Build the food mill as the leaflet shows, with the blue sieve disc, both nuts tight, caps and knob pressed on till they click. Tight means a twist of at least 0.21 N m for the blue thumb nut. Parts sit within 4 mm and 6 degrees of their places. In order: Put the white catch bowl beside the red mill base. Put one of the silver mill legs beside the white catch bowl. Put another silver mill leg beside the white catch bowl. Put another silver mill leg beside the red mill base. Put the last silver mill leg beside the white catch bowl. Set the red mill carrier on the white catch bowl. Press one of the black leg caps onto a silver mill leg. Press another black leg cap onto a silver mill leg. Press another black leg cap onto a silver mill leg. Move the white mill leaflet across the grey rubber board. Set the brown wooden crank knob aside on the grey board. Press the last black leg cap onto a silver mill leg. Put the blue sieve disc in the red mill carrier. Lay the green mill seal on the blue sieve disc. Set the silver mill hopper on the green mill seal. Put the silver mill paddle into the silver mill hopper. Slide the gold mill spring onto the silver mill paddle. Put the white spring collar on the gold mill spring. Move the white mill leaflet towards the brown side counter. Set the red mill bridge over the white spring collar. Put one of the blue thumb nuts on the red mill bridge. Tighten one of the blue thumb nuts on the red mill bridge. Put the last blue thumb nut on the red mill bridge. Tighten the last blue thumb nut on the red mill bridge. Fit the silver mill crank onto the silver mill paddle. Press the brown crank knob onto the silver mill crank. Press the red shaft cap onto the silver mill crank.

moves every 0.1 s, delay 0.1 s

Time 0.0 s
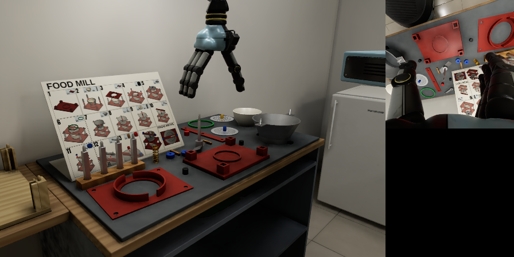C517 R519535467500600500411500455152t500408676i530590678m500590678r470590678e597381471

hold
R501500501
R501500502
B500500501
B500500502
B500500503
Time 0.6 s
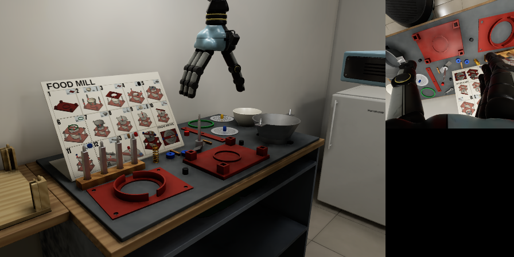C517 R519535467501600500411500455152t500408676i530590678m500590678r470590678e597381471

R500500501 B500500503
R501500503500501500500 B500500503
R501500504 B500500504
R501499504 B500500504
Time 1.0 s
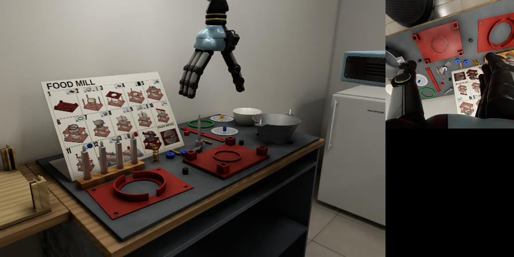C517 R519535466501600500411500455152t500408676i530590678m500590678r470590678e597381471

R501499503 B499500505
R501500505500501500500 B499500505
R501500505 B500500506
R501500507500501500500 B500500506
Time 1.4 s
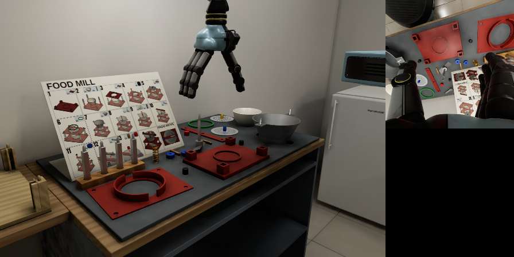C517 R519535465501600500411500454152t500408676i530590678m500590678r470590678e597381471

R501500507500501500500 B500500507
R501499506500501500500 B500500507
R501500507500502500500 B500500508
R502500509 B499500508
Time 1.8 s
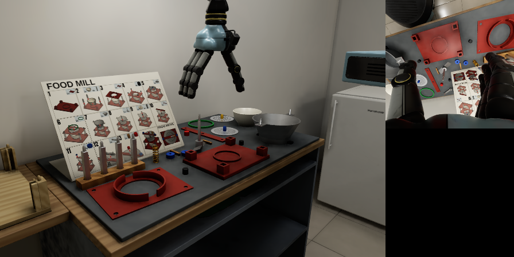C517 R519535465501600500411500454152t500408676i530590678m500590678r470590678e597381470

R502500509500501500500 B499500509
R502499509500502500500 B500500509
R501500510 B500500509
R501500511500502500500 B499500510
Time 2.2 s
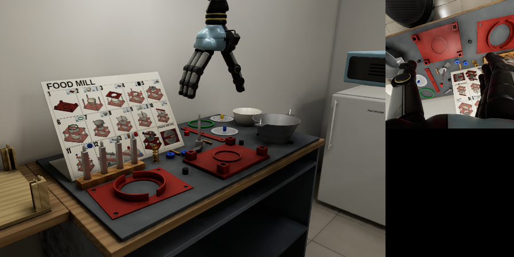C517 R519535465501600500411500454152t500408676i530590678m500590678r470590678e597381469

R502499511 B499500511
R503499511500502500500 B500500511
R502500512500502500500 B500500511
R502500513500502500500 B499500512
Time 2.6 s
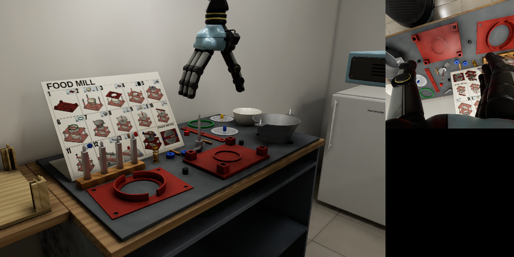C517 R519535464501600500411500454152t500408676i530590678m500590678r470590678e597381469

R502500512500503500500 B499500513
R502500513500503500500 B500500513
R502500515500502500500 B500500513
R503500516500502500500 B499500514
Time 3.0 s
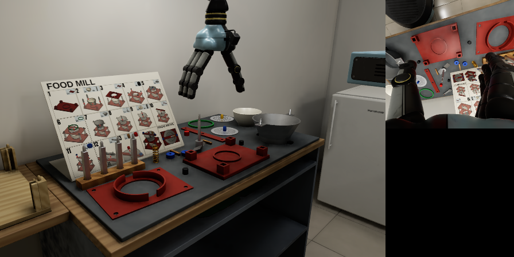C517 R519535464501600499411500454152t500408676i530590678m500590678r470590678e596381468

R503499515501503500500 B499500515
R502499515501503500500 B499500515
R502500517500503500500 B499500515
R503500518500503500500 B500500515
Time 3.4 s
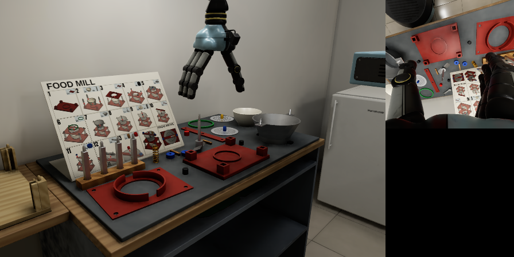C517 R519535463501600500412501453152t500408676i530590678m500590678r470590678e596380466

R503499518500503500500 B500500516
R503500518500503500500 B499500516
R503500517500503500500 B499500517
R503499518500503500500 B499500517
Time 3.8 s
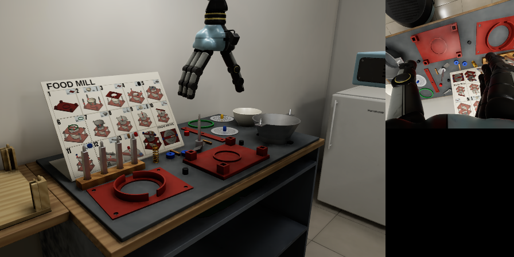C517 R519535463501600500412501453152t500408676i530590678m500590678r470590678e596380465

R503500520500503500500 B499500517
R503500520500504500500 B499500518
R503500520500504500500 B499500519
R503500520500503500500 B499500519
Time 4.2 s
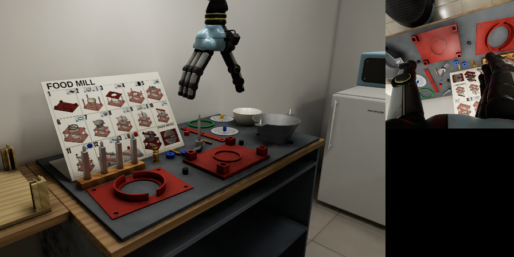C517 R519535463501600500412501453152t500408676i530590678m500590678r470590678e596380465

R504500521500503500500 B499500519
R504500522500504500500 B500500519
R503500522500504500500 B500500519
R503500522501504500500 B499500520
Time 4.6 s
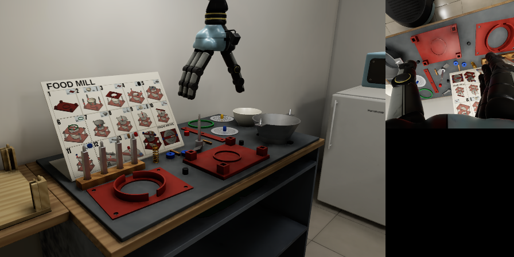C517 R519535462501600499412500453152t500408676i530590678m500590678r470590678e595380463

R504500522501504500500 B499500521
R504499522500504500500 B499500521
R503500524500504500500 B499500521
R504500525500504500500 B499500521
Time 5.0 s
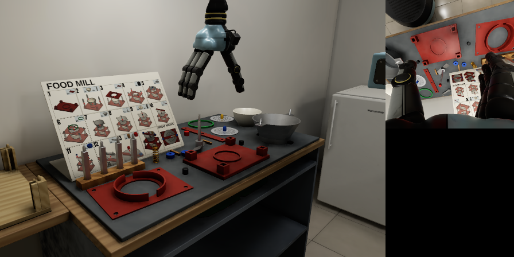C517 R518535462501600500412501452152t500408676i530590678m500590678r470590678e595380461

R504499524500504500500 B499500521
R504500524500504500500 B499500522
R504500524500505500500 B499500522
R504500524500505500500 B499500522
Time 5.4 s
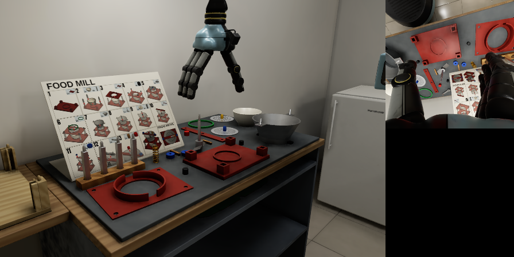C517 R518535462501600500412500452152t500408676i530590678m500590678r470590678e595380460

R504500526500504500500 B499500523
R504500526500504500500 B499500523
R504500526501505500500 B499500523
R504500526501505500500 B499500523
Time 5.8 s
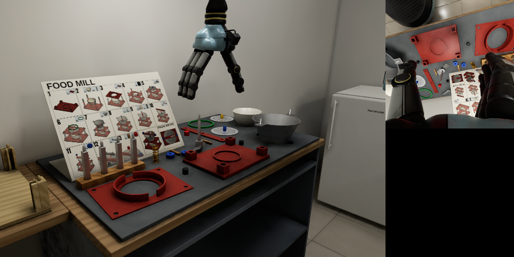C517 R518535462501600499412500452152t500408676i530590678m500590678r470590678e595380458

R504500526500504500500 B499500524
R504500527500504500500 B499500524
R504500527500505500500 B499500524
R504499527500505500500 B499500524
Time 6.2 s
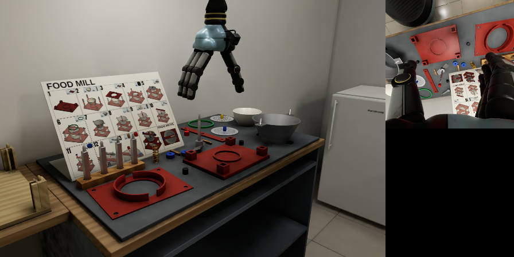C517 R518535462501600500412500452152t500408676i530590678m500590678r470590678e595380457

R504500528500505500500 B499500524
R504500528500505500500e501500506 B499500524
R504500528500505500500e501500506 B498500525
R504499527500505500500e502500509 B498500525
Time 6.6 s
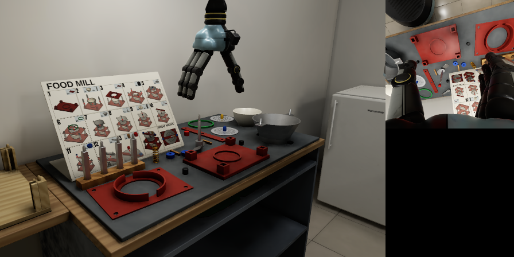C517 R518535462501600499412500452152t500408676i530590678m500590678r470590678e594380454

R505500528501505500500e502500511 B499500525
R504500529501505500500e502500511 B499500525
R504500528500505500500e501500511 B499500525
R505500528500505500500 B499500525
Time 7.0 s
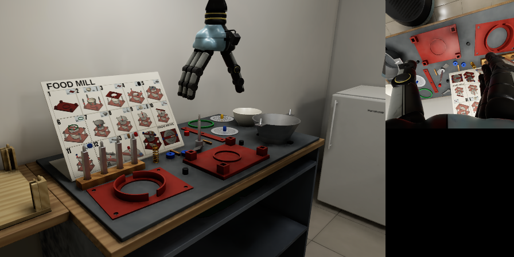C517 R518535461501600500412500452152t500408676i530590678m500590678r470590678e594380453

R505500529500505500500 B499500526
R504500530500505500500 B499500526
R504499529500505500500 B499500526
R505500529500505500500 B499500525
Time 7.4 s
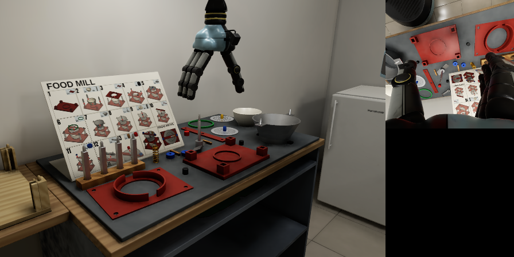C517 R518535461501600499412500452152t500408676i530590678m500590678r470590678e594380451

R505500530501505500500 B499500525
R504500530501505500500 B499500526
R504500529500505500500 B499500526
R504500529500505500500 B498500526
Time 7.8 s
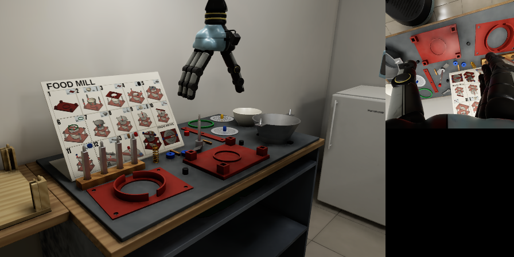C517 R518535461501600500412500452152t500408676i530590678m500590678r470590678e594380450

R504499530500505500500 B498500526
R505499529500506500500 B499500526
R504500530500506500500 B499500526
R504501530500505500500 B499500526
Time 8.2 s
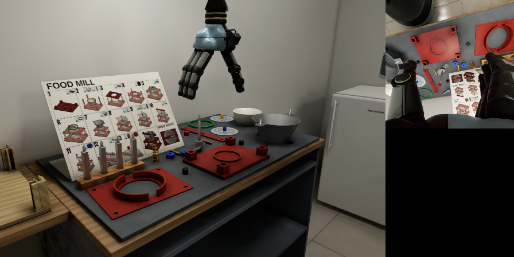C517 R518535461501600499412500453152t500408676i530590678m500590678r470590678e594380448

R505500530500505500500 B499500526
R505499530501505500500 B499500526
R504500529501505500500 B499500525
R504500529500505500500 B499500525
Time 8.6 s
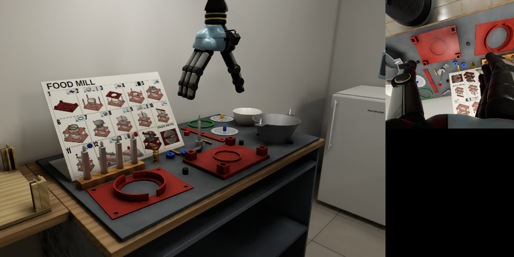C517 R518535461501600500412501452152t500408676i530590678m500590678r470590678e594380447

R505500530500505500500 B499500526
R505500530500505500500 B499500526
R505500528500505500500 B499500525
R504500529500505500500 B498500525
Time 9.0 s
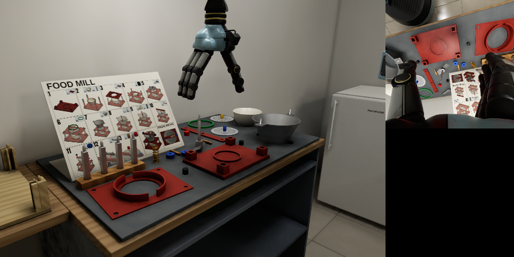C517 R518535462501600500412500452152t500408676i530590678m500590678r470590678e594381446

R505500530500505500500 B498500525
R505499529500505500500 B499500525
R504500528501505500500 B499500525
R504500528501505500500e499502506 B499500525
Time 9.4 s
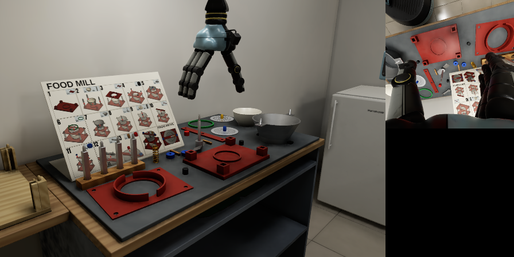C517 R518535462500600499412500452152t500408676i530590678m500590678r470590678e594381444

R505500528500505500500 B499500525
R505500528500505500500 B499500525
R504500529500505500500 B499500525
R504500529500505500500 B499500524
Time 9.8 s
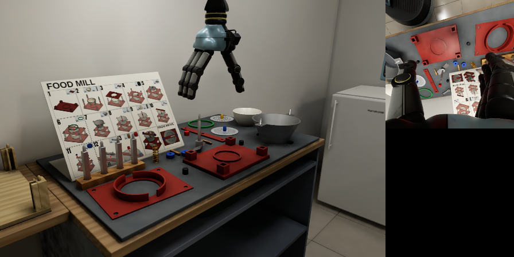C517 R519535462501600500412500452152t500408676i530590678m500590678r470590678e594381442

R504500528500505500500 B499500524
R505500528500505500500 B499500524
R505499528501505500500 B499500524
R504500527501505500500 B499500523
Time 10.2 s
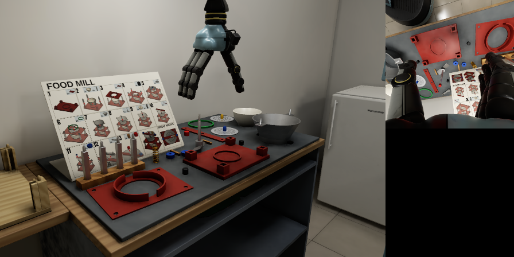C517 R519535462501600499412500453152t500408676i530590678m500590678r470590678e594382440

R504500527500505500500 B499500523
R504500527500505500500 B499500523
R504499527500505500500 B499500523
R504500525500504500500 B499500522
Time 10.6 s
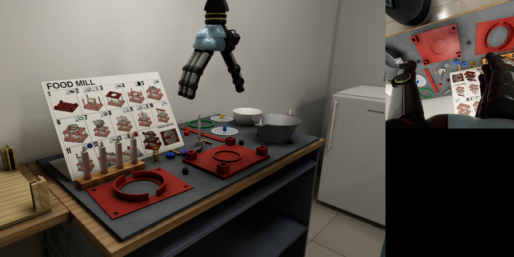C517 R519535463501600500412500453152t500408676i530590678m500590678r470590678e594382439

R504500526500504500500 B499500522
R504500526500505500500 B499500522
R504500525500505500500 B499500522
R504500525501504500500 B499500521
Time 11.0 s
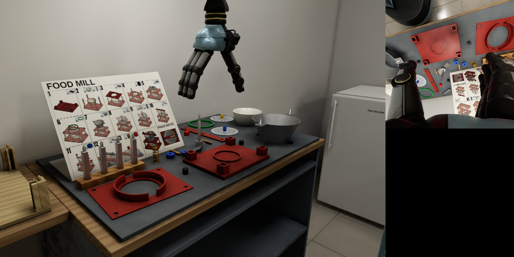C517 R519535463501600499412500453152t500408676i530590678m500590678r470590678e595383438

R504500526501504500500 B499500521
R504499524500504500500 B499500521
R504500523500504500500 B499500521
R504500524500504500500 B499500520
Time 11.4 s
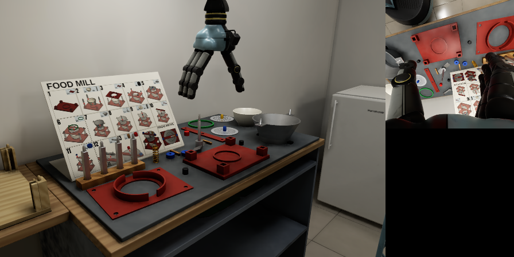C517 R519535463501600500412500453152t500408676i530590678m500590678r470590678e595383438

R504500524500505500500 B499500519
R504500524500505500500 B499500519
R504500522500504500500 B499500519
R504500521500503500500 B499500519
